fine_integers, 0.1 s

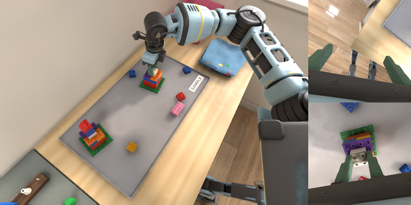R 515 -452 880, 1 0 -100, -17 -99 0, 30. L 415 133 1024, 0 0 -100, 0 -100 0, 110. Base. Camera 415 27 1431, 9 -50 -86, -97 -24 4
51455,-45225,88019,-31300,2680,-99,3041,41527,13317,102439,31415,3,-6,11000,0,0,0

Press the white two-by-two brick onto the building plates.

51455,-45229,87302,-31309,2683,-93,1972,41555,13332,102441,31415,4,-7,11000,-6,-8,0
